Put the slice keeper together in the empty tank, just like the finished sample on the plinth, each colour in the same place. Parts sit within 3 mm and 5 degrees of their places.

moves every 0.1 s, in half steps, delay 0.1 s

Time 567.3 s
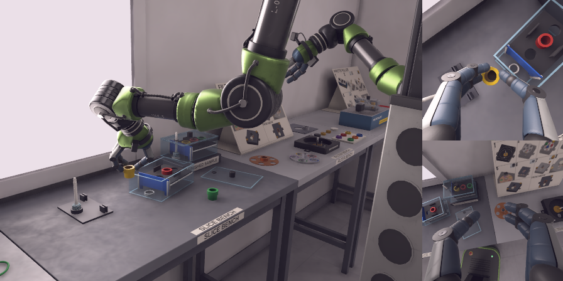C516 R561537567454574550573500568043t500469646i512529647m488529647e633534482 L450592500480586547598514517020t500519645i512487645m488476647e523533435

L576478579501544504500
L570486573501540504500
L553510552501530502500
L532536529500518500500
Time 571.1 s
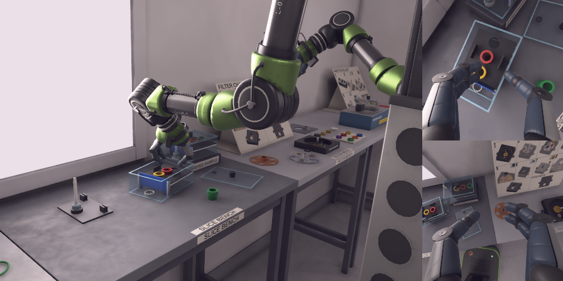C516 R560537567454574549573500568043t500469646i512529647m488529647e633534482 L477594513492586551598517486041t500529645i512472646m488470647e529533434

L629496462500504500500
L621504466502504499500i500499500
L608516470502504499500
L575544478
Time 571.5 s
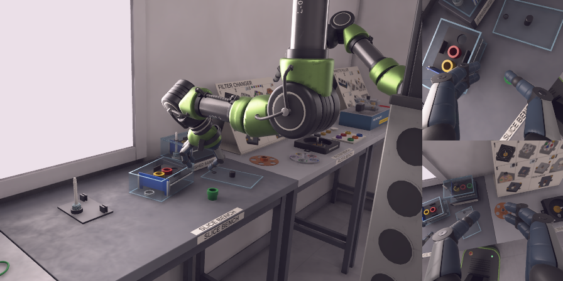C516 R561537567454574549573500568043t500469646i512529647m488529647e633534482 L499594507493586551597518484042t500530645i512471646m488470647e544534421

L544568485
L517558494
L505532497
hold
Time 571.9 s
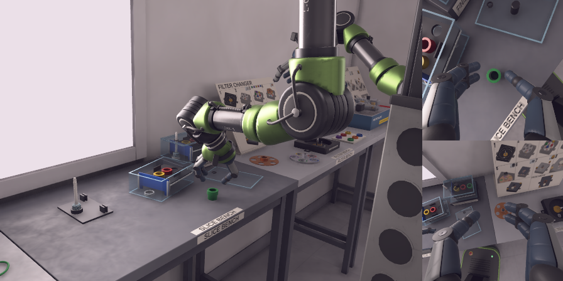C516 R561537567454574549573500568043t500469646i512529647m488529647e633534482 L506604505493585552597518483043t500530645i512471646m488470647e548533416

hold
hold
L499510498498500494500
L499522498497500490500
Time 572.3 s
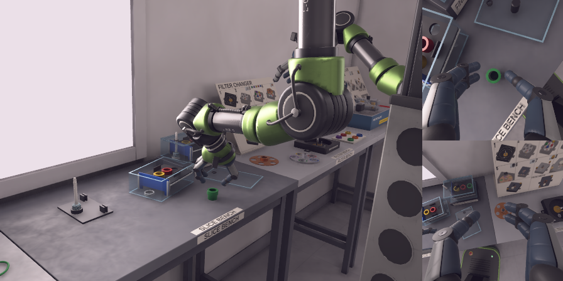C516 R561537567454574549573500568043t500469646i512529647m488529647e633534482 L506604505494585552597517483043t500530645i512471646m488470647e548533416

L498534499
L499536498t500497500i500504500m500505499
L499526498t500489500i500512500m500513499
L501514498t500492500i500508500m500509500
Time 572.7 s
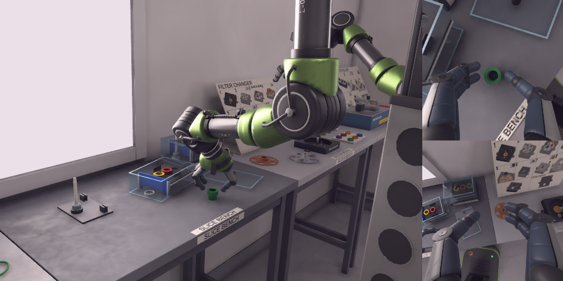C516 R560537567454574549573500568043t500469646i512529647m488529647e633534482 L506610505497586551598513483040t500529645i512472646m488472647e546533418

Lt500497500i500502500m500503500
Lt500495499i500503499m500504499
Lt500492497i500505498m500507497
Li500506498m500507498
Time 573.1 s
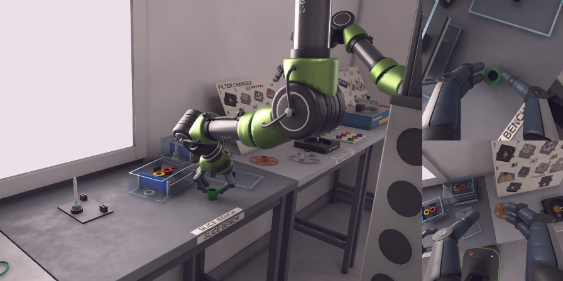C516 R561537567454574549573500568043t500469646i512529647m488529647e633534482 L506611504497586551598513483027t500522645i512479646m488478646e546533419

Lt500492498i500506499m500509498
Lm500510498
Lt500494499
L502494499m500512497
L499462502t500493498i500501500
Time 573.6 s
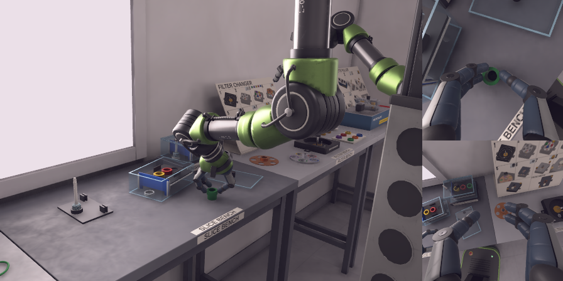C516 R561537567454574549573500568043t500469646i512529647m488529647e633534482 L506611504497586551598513483021t500520645i512486645m488477647e546533419

L493426506
L473414524
L454422545
L432436565501502502500
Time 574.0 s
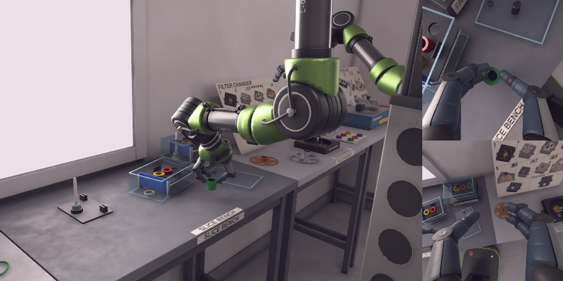C516 R561537567454574549573500568043t500469646i512529647m488529647e633534482 L505602506497586551598513483021t500520645i512486645m488477647e546533418

L421444576
L414450582501502504500
L414452582
L419458577501500504500
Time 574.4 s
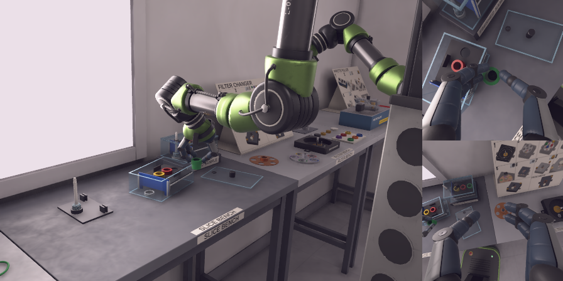C516 R561537567454574549573500568043t500469646i512529647m488529647e633534482 L492592519497586551597514482021t500520645i512486645m488477647e535534430

L425468571501500504500
L442498554
L459530540
L478564520
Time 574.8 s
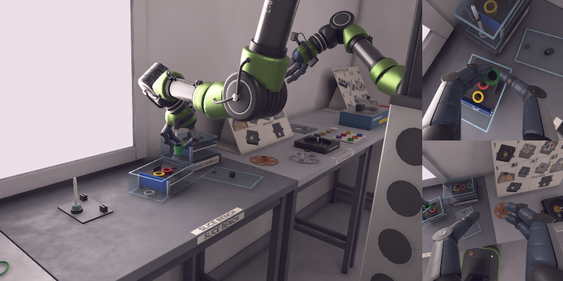C516 R561537567454574549573500568043t500469646i512529647m488529647e633534482 L478587531495586551597516482021t500520645i512486645m488477647e523532443

L492582508
L500564500
L501534498
hold
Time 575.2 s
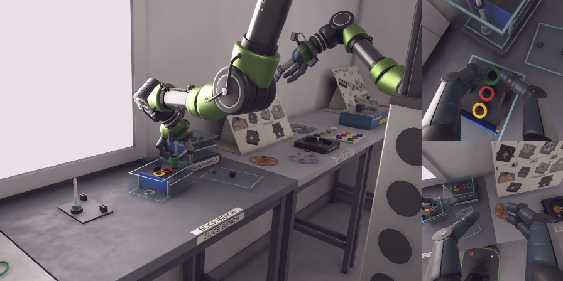C516 R561537567454574549573500568043t500469646i512529647m488529647e633534482 L475599534495586551597516482021t500520645i512486645m488477647e519530447

L501500498
hold
hold
L503500497
Lm500513496
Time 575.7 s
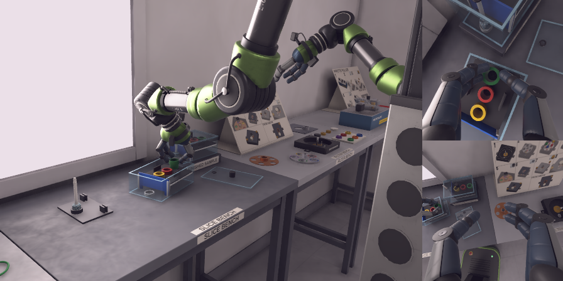C516 R561537567454574549573500568043t500469646i512529647m488529647e633534482 L475600534495586551597516482021t500520645i512486645m488477647e519530447

L503504497
L501508498
L501510498
L501510498
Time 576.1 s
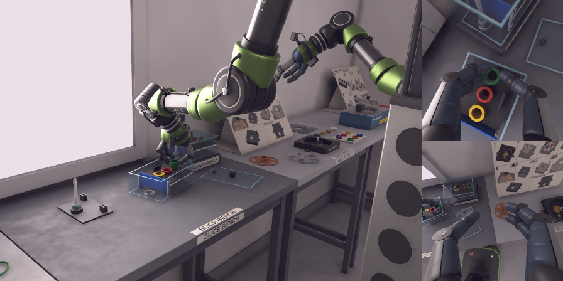C516 R561537567454574549573500568043t500469646i512529647m488529647e633534482 L476601534495586551597516482021t500520645i512486645m488477647e519530447

L501510498
L501510498
L500510500
L500510500
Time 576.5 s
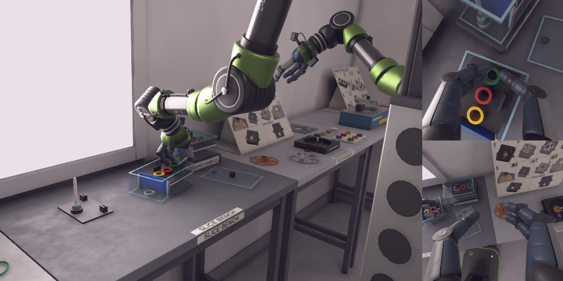C516 R561537567454574549573500568043t500469646i512529647m488529647e633534482 L475603534495586551597517482021t500520645i512486645m488477647e519530448

L502508499
hold
L501500498
hold
